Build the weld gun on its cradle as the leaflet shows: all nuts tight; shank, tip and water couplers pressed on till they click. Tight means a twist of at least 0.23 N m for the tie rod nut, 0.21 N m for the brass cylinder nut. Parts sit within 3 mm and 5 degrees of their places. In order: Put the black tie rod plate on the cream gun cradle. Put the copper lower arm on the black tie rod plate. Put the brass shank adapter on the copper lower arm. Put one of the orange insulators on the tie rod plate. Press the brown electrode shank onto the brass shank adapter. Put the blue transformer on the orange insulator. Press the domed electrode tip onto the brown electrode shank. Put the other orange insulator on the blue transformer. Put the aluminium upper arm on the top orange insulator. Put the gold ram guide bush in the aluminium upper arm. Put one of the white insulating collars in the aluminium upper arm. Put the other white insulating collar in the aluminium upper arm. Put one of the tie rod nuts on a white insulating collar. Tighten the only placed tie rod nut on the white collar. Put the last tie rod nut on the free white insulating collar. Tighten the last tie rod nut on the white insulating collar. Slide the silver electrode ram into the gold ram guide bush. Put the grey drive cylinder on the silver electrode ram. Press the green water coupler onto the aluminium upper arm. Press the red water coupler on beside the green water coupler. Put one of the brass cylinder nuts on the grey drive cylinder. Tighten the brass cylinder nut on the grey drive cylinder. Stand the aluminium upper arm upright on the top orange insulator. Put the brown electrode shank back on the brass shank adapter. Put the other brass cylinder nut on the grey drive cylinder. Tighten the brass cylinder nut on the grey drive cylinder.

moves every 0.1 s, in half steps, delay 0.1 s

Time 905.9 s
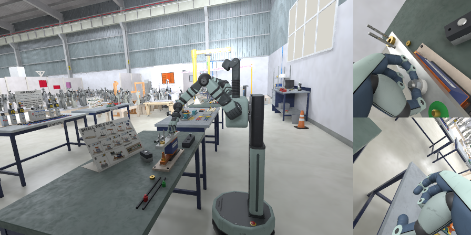C511 R538551751500600500413500549026t513513591i513566591m505537562r492534555e624513731 L489589560501600500543500590004t513473590i521451591m505463554r492465548e551498568

L500498496500574500500
L499498497500574500500t505488494
L499498497500574500500
L501498498502576501500
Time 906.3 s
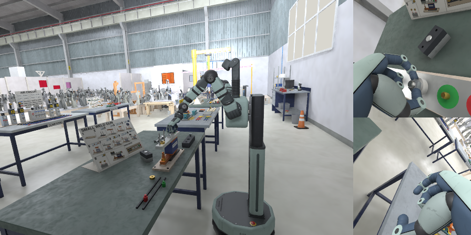C511 R538551751500600500413500549026t513513591i513566591m505537562r492534555e624513731 L488589559500600499585500553004t513473590i521451591m505462553r492464547e559494554

L501498498502576501500
L501498498500576500500i497512492
L501496498498576499500
L503498499497574501500
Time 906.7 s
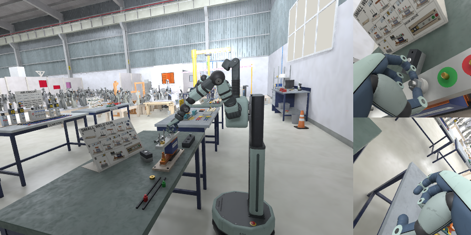C511 R538551750500600500413500549026t513513591i513566591m505537562r492534555e623513731 L488589559500600500600500499005t515474590i519450591m505462553r492464547e565498535

L502496496499574502500t502488494i502511494
L504496497500576500500
L504496497498576499500
L504496497497576501500
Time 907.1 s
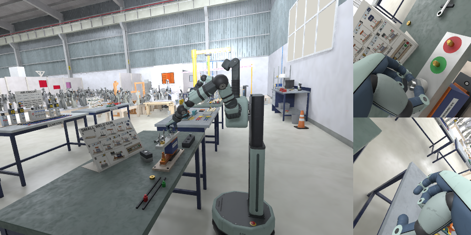C511 R538551750500600500413500549026t513513591i513566591m505537562r492534555e624513731 L487589559500600501584500445005t519473590i515450591m505462553r492464547e566504525

L504498497497576501500
L505498498498576499500
L507498499498576499500
L507498499498576499500t496489495
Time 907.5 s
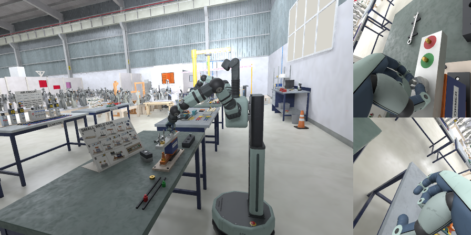C511 R538551751500600500413500549026t513513591i513566591m505537562r492534555e624513731 L487589560500600500542500409004t521472590i515449592m505462553r492464547e560508526

L508498497498576499500
L508498497498576499500
L506500497496576498500t497490494i503514492
L506500497496576498500
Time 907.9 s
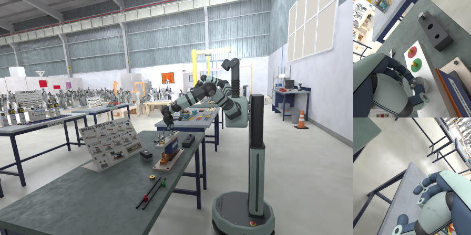C511 R538551751500600500413500549026t513513591i513566591m505537562r492534555e624513731 L487589560499600501485500401004t519472591i515448592m505462553r492464547e549513531

L506500497496574498500
L507500495497574496500
L507500495499576497500
L505500494498576499500
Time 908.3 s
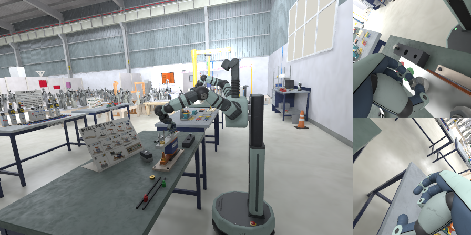C511 R538551751500600500413500549026t513513591i513566591m505537562r492534555e624513731 L487589561499600500435500424004t520472591i515448592m505462553r492464547e539520540

L506500492496576498500t496490493
L506500492496574498500e473516552
L505500491496560498500e482510544
L505500491498542499500
